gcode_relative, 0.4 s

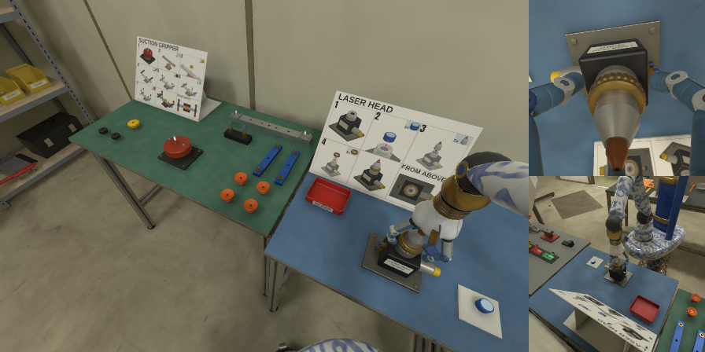R 440 164 125, 0 0 -100, 29 96 0, 71, tips 0 -43 146, 38 22 147, -38 21 146. Base. Camera -8 210 668, 44 50 -75, 75 -66 0

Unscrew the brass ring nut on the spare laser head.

G91 G1 X0.3 Y0.4 Z-0.5 A0.0 B0.0 C-48.5 S70.8
